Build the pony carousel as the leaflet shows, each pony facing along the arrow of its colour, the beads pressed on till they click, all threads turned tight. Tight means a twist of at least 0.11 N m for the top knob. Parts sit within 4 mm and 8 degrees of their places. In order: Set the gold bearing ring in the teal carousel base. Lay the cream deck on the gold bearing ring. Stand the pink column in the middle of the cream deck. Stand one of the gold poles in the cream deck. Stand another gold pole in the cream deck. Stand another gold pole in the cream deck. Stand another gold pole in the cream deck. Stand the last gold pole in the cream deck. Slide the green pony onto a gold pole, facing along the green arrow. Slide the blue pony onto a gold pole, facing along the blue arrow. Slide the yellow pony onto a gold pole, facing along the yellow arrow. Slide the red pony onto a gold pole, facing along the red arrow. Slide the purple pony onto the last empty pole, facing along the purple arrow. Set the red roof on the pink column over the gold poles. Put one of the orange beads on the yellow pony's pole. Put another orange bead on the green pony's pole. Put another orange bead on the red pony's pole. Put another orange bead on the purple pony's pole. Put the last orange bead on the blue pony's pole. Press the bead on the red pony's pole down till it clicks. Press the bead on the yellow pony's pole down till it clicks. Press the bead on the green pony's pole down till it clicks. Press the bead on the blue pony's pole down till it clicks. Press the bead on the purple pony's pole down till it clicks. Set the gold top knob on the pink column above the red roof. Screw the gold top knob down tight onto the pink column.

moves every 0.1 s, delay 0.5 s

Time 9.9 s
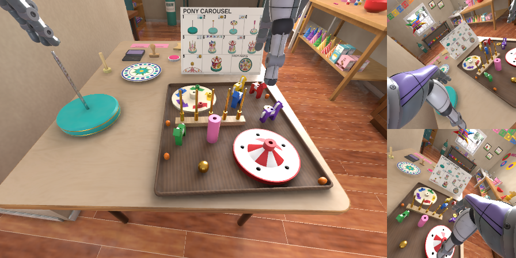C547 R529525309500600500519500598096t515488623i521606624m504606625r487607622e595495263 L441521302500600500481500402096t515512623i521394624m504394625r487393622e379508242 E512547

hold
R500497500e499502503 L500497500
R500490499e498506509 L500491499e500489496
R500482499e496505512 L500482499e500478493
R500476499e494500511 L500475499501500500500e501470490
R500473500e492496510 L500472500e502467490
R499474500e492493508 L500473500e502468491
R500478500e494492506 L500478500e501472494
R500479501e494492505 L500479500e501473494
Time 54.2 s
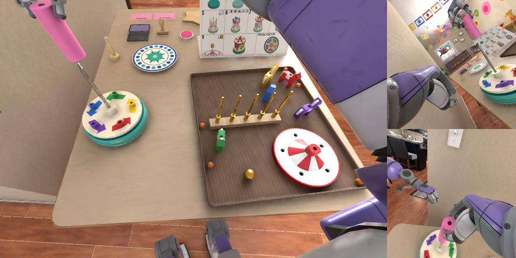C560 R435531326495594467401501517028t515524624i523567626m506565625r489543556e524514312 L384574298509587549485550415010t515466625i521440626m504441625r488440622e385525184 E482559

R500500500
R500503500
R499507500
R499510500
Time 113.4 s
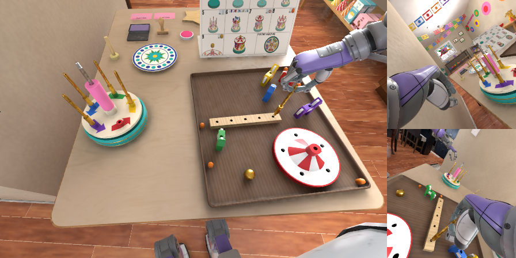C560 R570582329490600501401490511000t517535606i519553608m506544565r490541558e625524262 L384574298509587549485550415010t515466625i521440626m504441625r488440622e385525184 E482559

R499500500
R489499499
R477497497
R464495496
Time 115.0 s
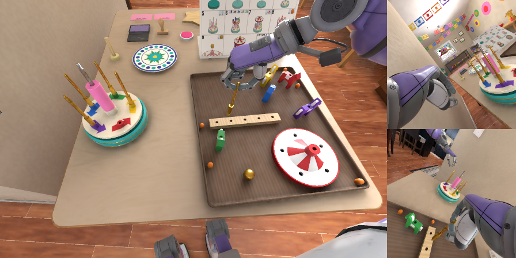C560 R523576323490600501401490510000t518535606i519553608m506545564r489542556e614528284 L384574298509587549485550415010t515466625i521440626m504441625r488440622e385525184 E482559

R446493494
R448494494
R447493494
R447493495
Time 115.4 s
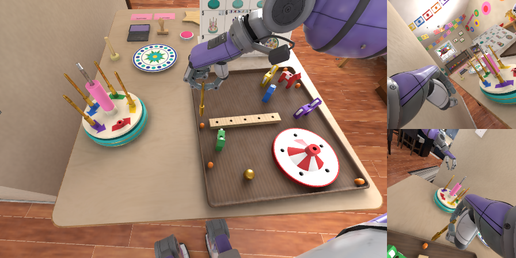C560 R501573320490600501401490510000t518535606i519553608m506545564r489542556e601529299 L384574298509587549485550415010t515466625i521440626m504441625r488440622e385525184 E482559

R447493495500499501500e450495518
R446493494
R447493493
R450494494
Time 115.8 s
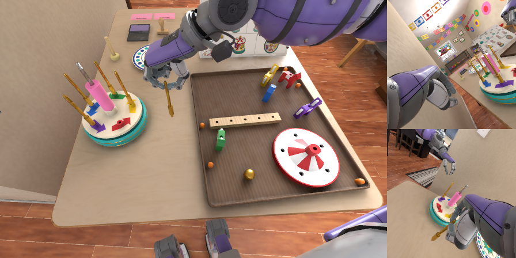C560 R478570317490599500401490510000t518535606i519553608m506545564r489542556e581528311 L384574298509587549485550415010t515466625i521440626m504441625r488440622e385525184 E482559

R459498496
R474506498
R489514499
R498512500
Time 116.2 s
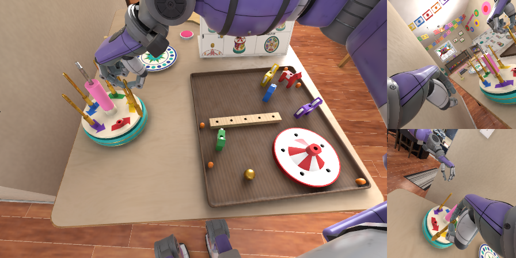C560 R456567314490599500401490509000t518535606i519553608m506545564r489542556e559525317 L384573298509587549485550415010t515466625i521440626m504441625r488440622e385525184 E482559

hold
hold
hold
R500502500e501497500
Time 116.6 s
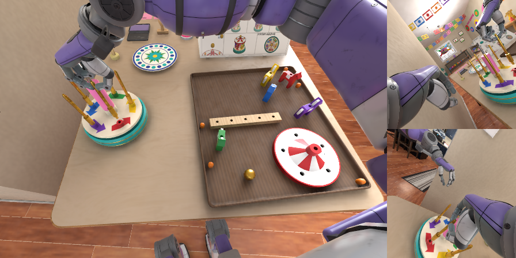C560 R444569313489599500401490509000t518535606i519553608m506545564r489542556e548527318 L384574298509587549485550415010t515466625i521440626m504441625r488440622e385525184 E482559

R500504500
hold
R501502500
R500502500
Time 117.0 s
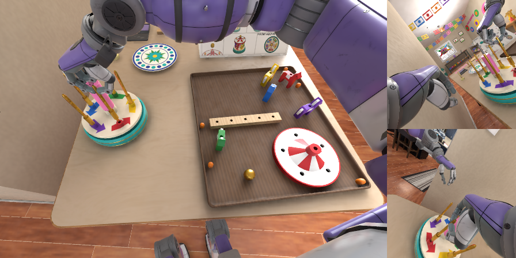C560 R444570313489599500401489509000t518535606i519553608m506545564r489542556e548528318 L384573298509587549485550415010t515466625i521440626m504441625r488440622e385525184 E482559

R500503500
R500504500
R500504500
R500503500
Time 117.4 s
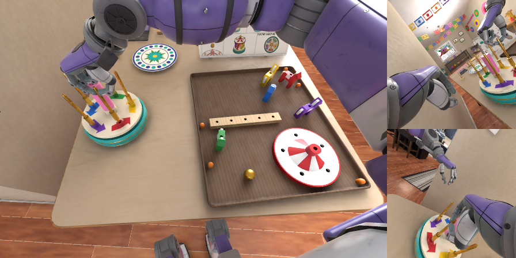C560 R444571313489599500401489509000t518535606i519553608m506545564r489542556e548527318 L384574298509587549485550415010t515466625i521440626m504441625r488440622e385525184 E482559

hold
hold
hold
R500502500
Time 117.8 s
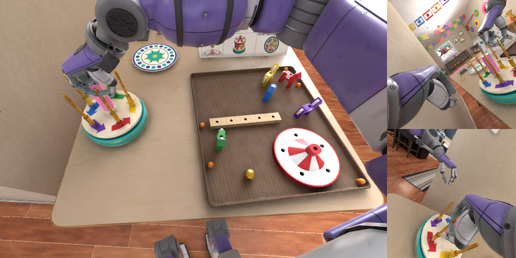C560 R444573313489599500401489509000t518535606i519553608m506545564r489542556e548528318 L384574298509587549485550415010t515466625i521440626m504441625r488440622e385525184 E482559

R500505500
R500507500
R500506500
hold
R500501500
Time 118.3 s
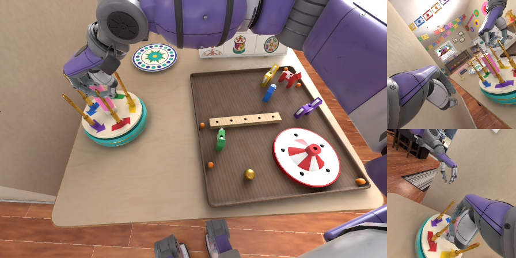C560 R444573313489599500401489509000t518535606i519553608m506545564r489542556e548528318 L384574298509587549485550415010t515466625i521440626m504441625r488440622e385525184 E482559

hold
hold
Rt500502499i500498498
R500499500t499500500i500499500
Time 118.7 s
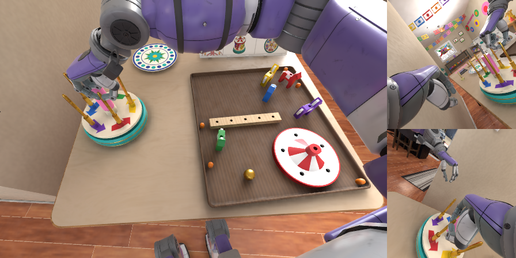C560 R444576313489599500401489509000t518535606i519553608m506545564r489542556e548530318 L384574298509587549485550415010t515466625i521440626m504441625r488440622e385525184 E482559

Rt500499500i500501500
Rt500498500i500502500
Rt501497500i500502499
Rt501497501i500503500
Rt500492500i499510500m500499504r500499504
Rt499494500i498510500m500500506r501498506
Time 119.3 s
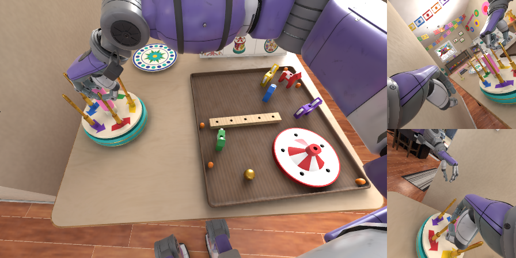C560 R444575313489599500401489509000t517535606i519554609m506545564r489542556e548530318 L384574298509587549485550415010t515466625i521440626m504441625r488440622e385525184 E482559

Rt500498499m500500506r501498506
R500499500t500501500m500500506r500499505
R500490500r500500504
R500480500m500499503
